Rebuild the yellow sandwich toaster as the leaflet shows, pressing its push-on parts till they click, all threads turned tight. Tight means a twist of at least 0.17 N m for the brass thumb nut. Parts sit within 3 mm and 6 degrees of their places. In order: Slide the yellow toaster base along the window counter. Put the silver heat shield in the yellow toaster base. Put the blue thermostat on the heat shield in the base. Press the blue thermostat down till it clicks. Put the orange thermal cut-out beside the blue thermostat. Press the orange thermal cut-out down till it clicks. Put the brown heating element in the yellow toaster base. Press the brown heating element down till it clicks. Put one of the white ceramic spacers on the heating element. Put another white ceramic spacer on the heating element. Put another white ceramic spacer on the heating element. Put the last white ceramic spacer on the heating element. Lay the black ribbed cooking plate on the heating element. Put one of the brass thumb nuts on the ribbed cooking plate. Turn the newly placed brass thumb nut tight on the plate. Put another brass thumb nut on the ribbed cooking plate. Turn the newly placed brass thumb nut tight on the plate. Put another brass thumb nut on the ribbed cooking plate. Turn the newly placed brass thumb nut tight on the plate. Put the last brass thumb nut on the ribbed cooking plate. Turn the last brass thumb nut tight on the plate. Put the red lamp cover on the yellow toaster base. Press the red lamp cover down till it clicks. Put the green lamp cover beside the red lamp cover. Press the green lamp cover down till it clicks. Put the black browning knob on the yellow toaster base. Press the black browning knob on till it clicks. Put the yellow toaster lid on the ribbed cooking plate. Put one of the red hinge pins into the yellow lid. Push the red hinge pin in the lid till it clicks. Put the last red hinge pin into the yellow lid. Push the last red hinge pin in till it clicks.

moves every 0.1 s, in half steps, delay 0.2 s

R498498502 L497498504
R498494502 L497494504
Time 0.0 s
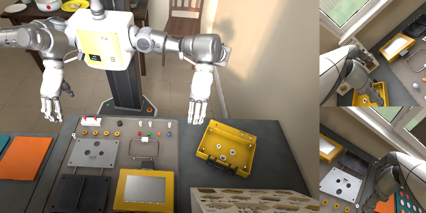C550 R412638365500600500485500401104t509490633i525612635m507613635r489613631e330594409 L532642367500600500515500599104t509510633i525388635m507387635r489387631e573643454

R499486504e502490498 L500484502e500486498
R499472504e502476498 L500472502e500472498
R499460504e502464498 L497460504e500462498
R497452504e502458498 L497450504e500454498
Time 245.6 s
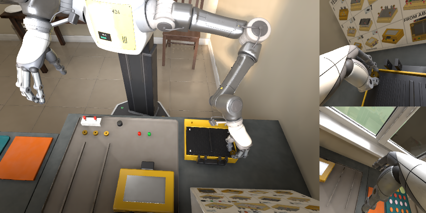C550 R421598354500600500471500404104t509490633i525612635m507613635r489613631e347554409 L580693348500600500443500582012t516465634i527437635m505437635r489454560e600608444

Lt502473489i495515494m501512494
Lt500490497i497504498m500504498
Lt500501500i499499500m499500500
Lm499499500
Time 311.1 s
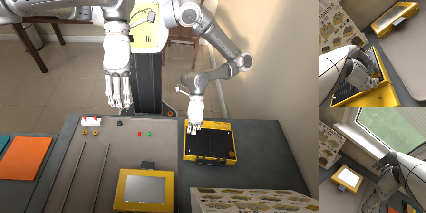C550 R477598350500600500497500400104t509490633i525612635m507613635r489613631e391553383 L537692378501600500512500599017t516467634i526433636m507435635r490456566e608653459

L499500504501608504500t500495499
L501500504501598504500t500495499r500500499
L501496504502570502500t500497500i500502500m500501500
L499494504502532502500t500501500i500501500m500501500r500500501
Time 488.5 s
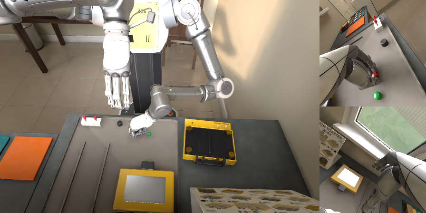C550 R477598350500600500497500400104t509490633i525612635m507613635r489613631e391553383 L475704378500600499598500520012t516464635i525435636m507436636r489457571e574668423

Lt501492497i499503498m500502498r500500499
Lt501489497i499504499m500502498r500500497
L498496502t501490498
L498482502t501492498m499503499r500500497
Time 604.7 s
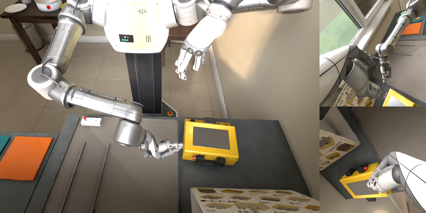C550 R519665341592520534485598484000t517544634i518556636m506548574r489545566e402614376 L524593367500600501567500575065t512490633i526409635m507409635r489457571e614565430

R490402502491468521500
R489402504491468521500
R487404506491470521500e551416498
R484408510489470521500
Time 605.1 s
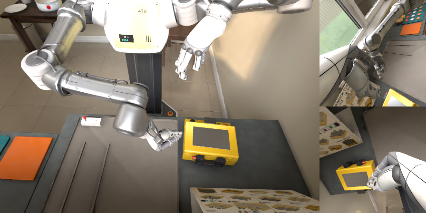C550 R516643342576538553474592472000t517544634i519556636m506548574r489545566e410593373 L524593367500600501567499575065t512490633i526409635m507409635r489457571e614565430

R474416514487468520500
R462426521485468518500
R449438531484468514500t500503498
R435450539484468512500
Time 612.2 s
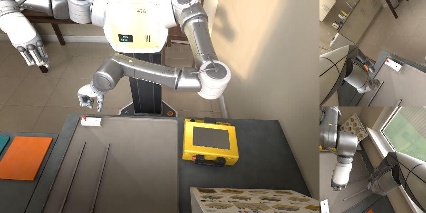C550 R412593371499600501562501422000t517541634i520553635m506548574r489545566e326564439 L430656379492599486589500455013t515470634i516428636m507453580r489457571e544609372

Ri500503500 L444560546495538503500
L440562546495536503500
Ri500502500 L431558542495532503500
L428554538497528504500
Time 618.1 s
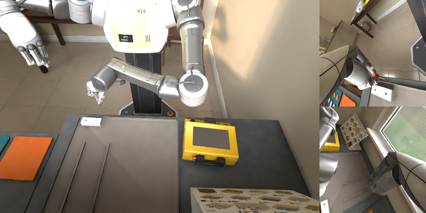C550 R412593371500600501562501422000t517541634i520553635m506548574r489545566e326564439 L424676408482597486559500420001t517462634i517438635m507452568r489453560e531623375

Lt501483494
Lt501483494 B500501499
Lt501483494 B499508490
Lt501483494 B498521474
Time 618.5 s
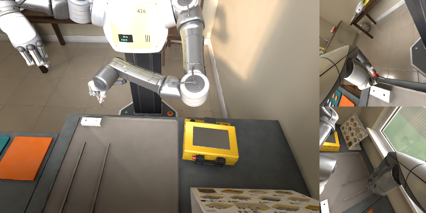C550 R412593371500600501562501422000t517541634i520553635m506548574r489545566e326564439 L425676408482598487559500419001t517462634i517438635m507452568r489453560e532623375

Lt501483494 B497536456
L510496503t501483494 B496545444
Lt501483494 B496549439
Lt501483494 B497547442
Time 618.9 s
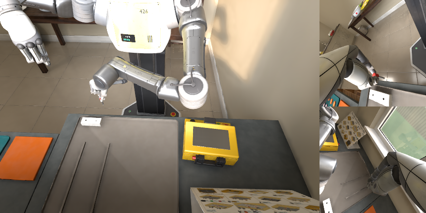C550 R410593376500600501556501417000t517541634i520553635m506548574r489545566e331564450 L427676412482598488553500415001t517462634i517438635m507452568r489453560e532623371

Lt501483494 B497539452
Lt501483494 B498526467
Lt501483494 B499511486
Lt501483494
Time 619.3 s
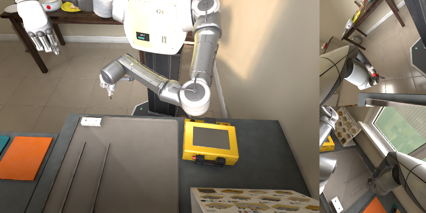C550 R414593388499600501542501409000t517541634i520553635m506548574r489545566e346564475 L436676421479597491538500408001t517462634i517438635m507452568r489453560e530623363

Lt501483494
Lt501483494
Lt501483494
Lt501483494
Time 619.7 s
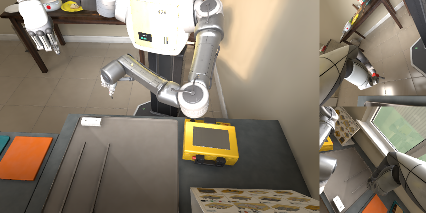C550 R412593389500600501539501408000t517541634i520553635m506548574r489545566e348564478 L435676422480598492536500407001t517462634i517438635m507452568r489453560e530623362

Lt501483494
Lt501483494
Lt501483494
Lt501483494
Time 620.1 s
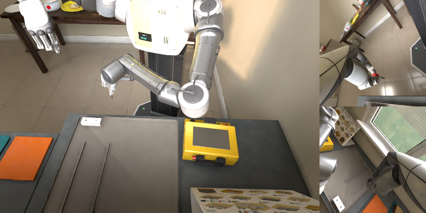C550 R413593389500600501539501408000t517541634i520553635m506548574r489545566e348564478 L436676422479597492536500407001t517462634i517438635m507452568r489453560e530623362

L504496501t501483494
L511490494500494498500t501483494
L519484485501486494500t501483494
L528484474502476488500t501483494
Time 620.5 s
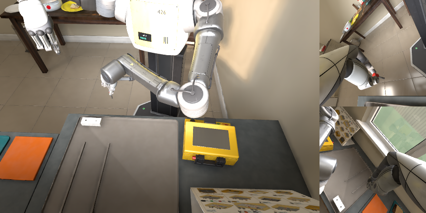C550 R413593389500600501539501408000t517541634i520553635m506548574r489545566e348564478 L436676422479598492536500407001t517462634i517438635m507452568r489453560e530623362

L536490465502470486500t501483494
L540496462500468484500t501483494
L541498460500466484500t501483494
L541498460500466484500t501483494
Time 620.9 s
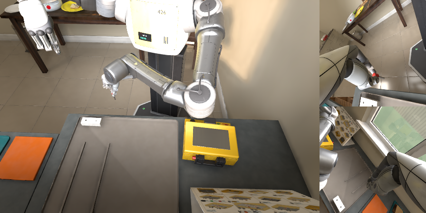C550 R413593389500600501539501408000t517541634i520553635m506548574r489545566e348564478 L441673416488599490550498414001t517462634i517438635m507452568r489453560e536621360

L540498462502466484500t501483494
L540500462503466482500t501483494
L541500460501466482500t501483494
L541498458500466484500t501483494
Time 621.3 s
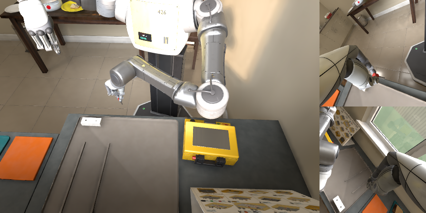C550 R413593389500600501539501408000t517541634i520553635m506548574r489545566e348564478 L450673407503600490570491429001t517462634i517438635m507452568r489453560e545619358

L541498460500466484500t501483494
L541498460500466484500t501483494
L541498458500466484500t501483494
L541500458502466484500t501483494
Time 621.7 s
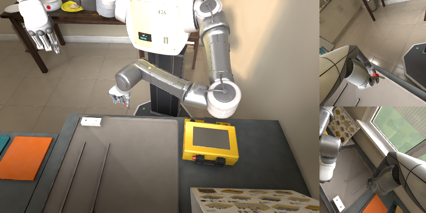C550 R413593389500600501539501408000t517541634i520553635m506548574r489545566e348564478 L459673398517598494584482449001t517462634i517438635m507452568r489453560e553616357

L541500458503466482500t501483494
L541500458501466482500t501483494
L541498458500466484500t501483494
L541498460500466484500t501483494
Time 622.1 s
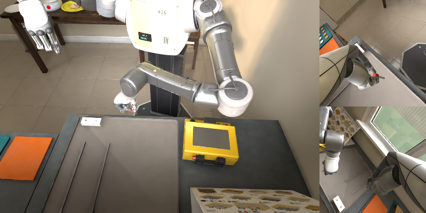C550 R413593389500600501539501408000t517541634i520553635m506548574r489545566e348564478 L469674388531595503592471474001t517462634i517438635m507452568r489453560e562612357

L543500458502468484500t501483494
L543500458502468484500t501483494
L543500458502466484500t501483494
L542498462502466484500t501483494
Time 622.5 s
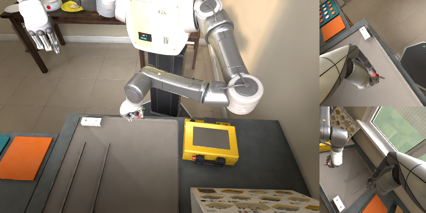C550 R413593389500600501539501408000t517541634i520553635m506548574r489545566e348564478 L478674379540590514591460497001t517462634i517438635m507452568r489453560e569609357

L544500462504466484500t501483494
L546500463506466487500t501483494
L548500463506466487500t501483494
L550500463508466487500t501483494
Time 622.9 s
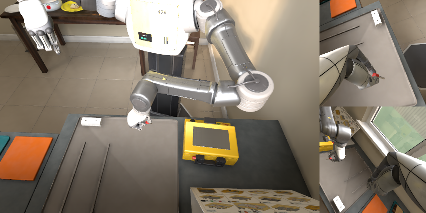C550 R413593389500600501539501408000t517541634i520553635m506548574r489545566e348564478 L486674372545586526585450516001t517462634i517438635m507452568r489453560e574607358

L550500465508466489500t501483494
L550500467510466489500t501483494
L551500469510464489500t501483494
L553500472511464492500t501483494
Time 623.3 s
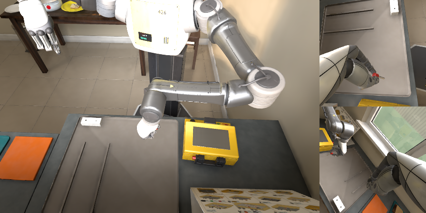C550 R413593389500600501539501408000t517541634i520554635m506548574r489545566e348564478 L496674364543580542574442534001t517462634i517438635m507452568r489453560e581605360

L553500474511466494500t501483494e536488514
L552500476513466494500t501483494e534486513
L554500476513466494500t501483494
L554500478513466496500t501483494
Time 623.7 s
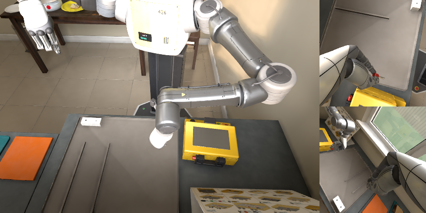C550 R413593389500600501539501408000t517541633i520554635m506548574r489545566e348564478 L508674358533572561557433547001t517462634i517438635m507452568r489453560e592602363

L556500480515466496500t501483494
L557502482514466498500t501483494
L555500484514466500500t501483494
L557500486516466500500t501483494
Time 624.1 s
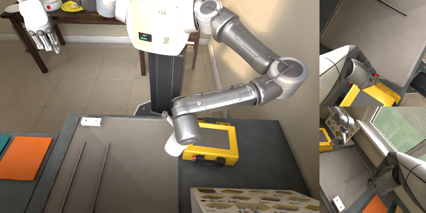C550 R413593389500600501539501408000t517541633i520554635m506548574r489545566e348564478 L518674354520564574543427552001t517462634i517438635m507452568r489453560e598601367

L556500488516468500500t501483494
L556502488516468500500t501483494
L554500488516466500500t501483494
L554500488516466500500t501483494
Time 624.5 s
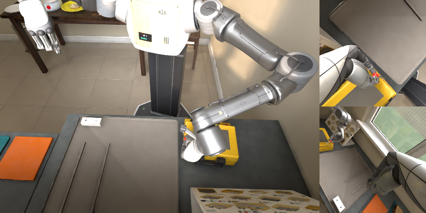C550 R413593389500600501539501408000t517541633i520554635m506548574r489545566e348564478 L529674351499555584530421553001t517462634i517438635m507452568r489453560e607600372

L556502488516466502500t501483494
Ri500502500 L556502490516466502500t501483494
Rt501504499 L556500490516466500500t501483494
L556500490516466500500t501483494e521492519
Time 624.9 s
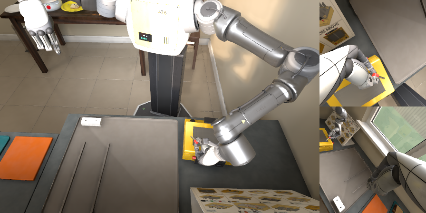C550 R413593389500600501539501408000t517541633i520554635m506548574r489545566e348564478 L540674348477544587518414549001t517462634i517438635m507452568r489453560e615599378

L556502492516466500500t501483494e518492517
L556500492516466500500t501483494
L554500492516466502500t501483494
L554500492516466502500t501483494
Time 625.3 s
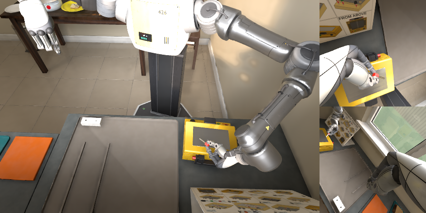C550 R414593389500600501539501408000t517541634i520554635m506548574r489545566e348564478 L553674345452532581506408540001t517462634i517438635m507452568r489453560e622597385

L554500494516468500500t501483494
Rt501503499 L555500494516468500500t501483494
L554502494516466502500t501483494
L554504492516466502500t501483494
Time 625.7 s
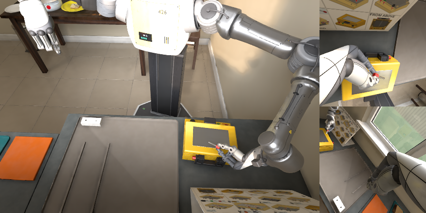C550 R414593389500600501539501408000t517541634i520554635m506548574r489545566e348564478 L564674342432522570498404529001t517462634i517438635m507452568r489453560e626596389

L554508492516466502500t501483494
L554516490514466504500t501483494
L555526486513466506500t501483494
L551546483511468508500t501483494
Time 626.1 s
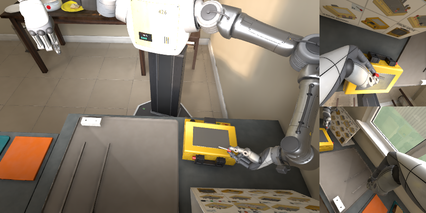C550 R414593389500600501539501408000t517541633i520554635m506548574r489545566e348564478 L575675339416513552494401516001t517462634i517438635m507452568r489453560e629598393

L545562485507472507500t501483494
L528564490503482505500t501483494
L510554498502492502500t501483494
L500530502t501483494
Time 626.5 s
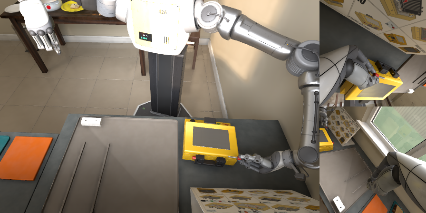C550 R414593389500600501539501408000t517541633i520554635m506548574r489545566e348564478 L584684335406506535497400508001t517462634i517438635m507452568r489453560e629605393

L497508504t501483494
Lt501483494
Lt501483494
Lt501483494
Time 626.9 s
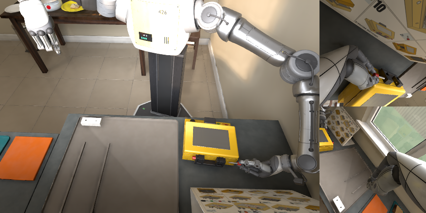C550 R414593389500600501539501408000t517541633i520554635m506548574r489545566e348564478 L585692334405504532498400507001t517462634i517438635m507452568r489453560e627611392

Lt501483494
L498498502t501483494
L496496501t501483494
Lt501483494
Lt501483494
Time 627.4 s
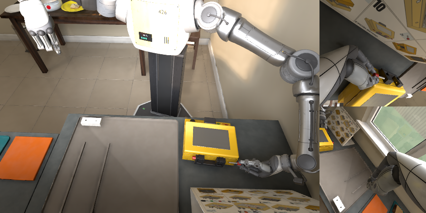C550 R414593389500600501539501408000t517541633i520554635m506548574r489545566e348564478 L585692334405505532498400507001t517462634i517438635m507452568r489453560e627611392

Lt501483494
Lt501483494
L495500505500498500500t501483494
L486506510500496500500t501483494
L484508512t501483494
L489504508t501483494
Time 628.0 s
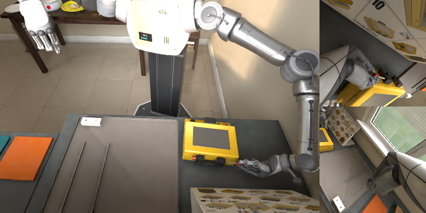C550 R414593389500600501539501408000t517541633i520554635m506548574r489545566e348564478 L584692334405505531497400507001t517462634i517438635m507452568r489453560e627611392

L493502505t501483494
L493502505t500483494
L493500505t500483494
L493498505t500483494
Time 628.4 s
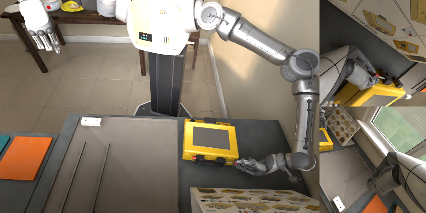C550 R414593389500600501539501408000t517541633i520554635m506548574r489545566e348564478 L582694336405505530497400507001t517462634i517438635m507452568r489453560e628611393

L491498505t500483494
L493498503t500483494
L496498501t500483494
Lt500483494
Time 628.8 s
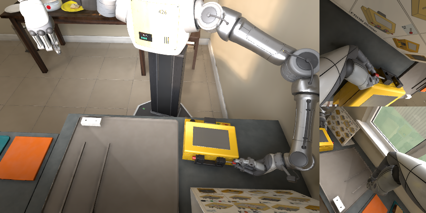C550 R414593389500600501539501408000t517541633i520554635m506548574r489545566e348564478 L581694336405504530498400507001t516462634i517438635m507452568r489453560e628611393

L498498502t500483494
Lt500483494
Lt500483494
L498496502500498498500t500483494
L496496501t500483494
L493496503498498498500t500483494
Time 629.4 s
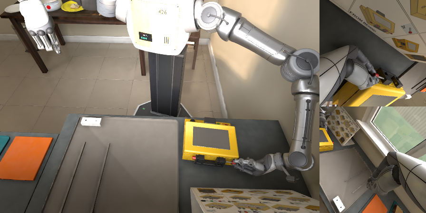C550 R414593389500600501539501408000t517541633i520554635m506548574r489545566e348564478 L581694336405505530497400507001t516462634i517438635m507452568r489453560e628611393

L491496503498498498500t500483494
L491496503t500483494
L490498502t500483494
L491498503t500483494
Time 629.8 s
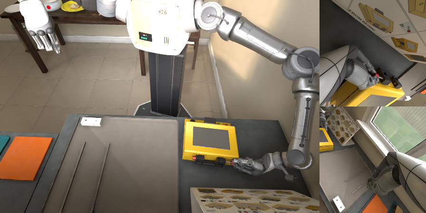C550 R414593389500600501539501408000t517541633i520554635m506548574r489545566e348564478 L579693336404506528496400507001t516462634i517438635m507452568r489453560e628609394

Lt500483494
Lt500483494
Lt500483494
Lt500483494
L493498503t500483494
L483498504500504502500t500483494
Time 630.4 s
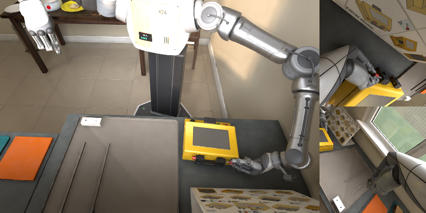C550 R414593389500600501539501408000t517541633i520554635m506548574r489545566e348564478 L578693336404506528496400507001t516462634i517438635m507452568r489453560e629609394

L481498505t500483494
L483498504500502502500t500483494
L489498504t500483494
L489498504t500483494
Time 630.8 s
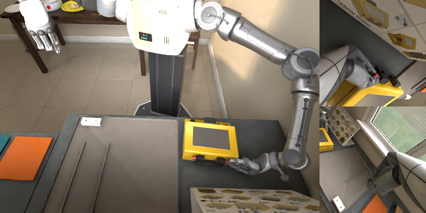C550 R414593389500600501539501408000t517541633i520554635m506548574r489545566e348564478 L576693336405505530497400508001t516462634i517438635m507452568r489453560e628610393

Lt500483494
Lt500483494
Lt500483494
Lt500483494
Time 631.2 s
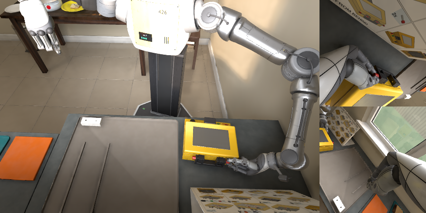C550 R414593389500600501539501408000t517541633i520554635m506548574r489545566e348564478 L574694336405505531497400508001t516462634i517438635m507452568r489453560e628610393

Lt500483494
Lt500491497i501508497
Lt500500501i500501500
Lt500501500i500499500
hold
Lt500500499i500499499
Lt500501500i500499500
Lt499504500i499495500m500500501r500500501
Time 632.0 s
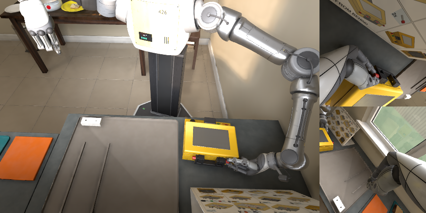C550 R414593389500600501539501408000t517541633i520554635m506548574r489545566e348564478 L574694336405505531497400508004t516464635i517436636m507452568r489453560e628610393

Lt499506500i499494500m500500503r500501502
Lt499504500m500501509r500503508
Lr500502507
L495498505m500502510r500502511
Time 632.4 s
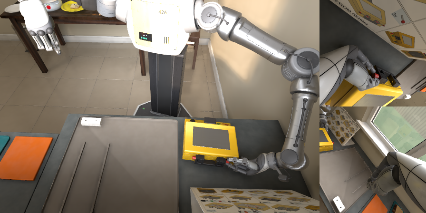C550 R414593389500600501539501408000t517541633i520554635m506548574r489545566e348564478 L574694336405505531497400508009t516468635i517432635m507452569r489454561e628610393

Lm500500509r500500510
Lm500499508r500500508
Lm499497506r500499505
L501500504502500502500m499497505
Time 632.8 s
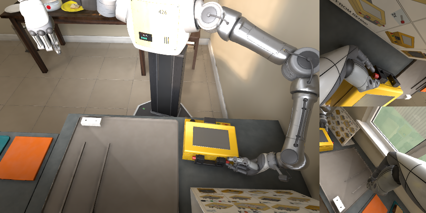C550 R414593389500600501539501408000t517541633i520554635m506548574r489545566e348564478 L574693336405505531497400508011t515469635i516429635m507455581r489457574e628609393

L512500500501504504500m500497502r500500503
L521502497501506504500m500498501r500499501
L525502496501506504500m500499499r500500496
L521500497m500502497r500500494
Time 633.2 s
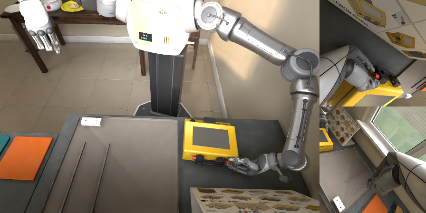C550 R414593389500600501539501408000t517541633i520554635m506548574r489545566e348564478 L576694336405504532498400507013t515470635i516429635m506452586r489456577e627611393

L508498501500502502500m500502496
Lm500502496
hold
Lt501495500i500502500m500500498
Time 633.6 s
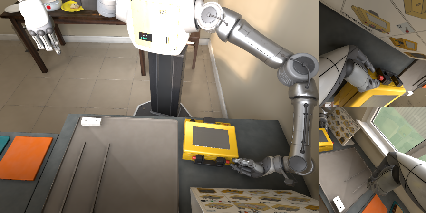C550 R414593389500600501539501408000t517541633i520554635m506548574r489545566e348564478 L580694335406502535501400507012t515469635i516430635m507452583r489456572e625614391

Lt501494500i500504500
Lt501494500
Lt501495500i500504500
Lt501495500i501504500
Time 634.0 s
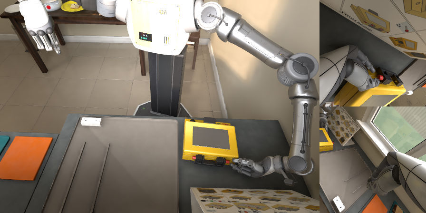C550 R414593389500600501539501408000t517541633i520554635m506548574r489545566e348564478 L580694335406502535501400507007t516466635i517432635m507453580r489456572e625614391

Lt501495500i501504500
Lt501495500i501504500
Lt501495500i500504500
Lt501496500i500504500
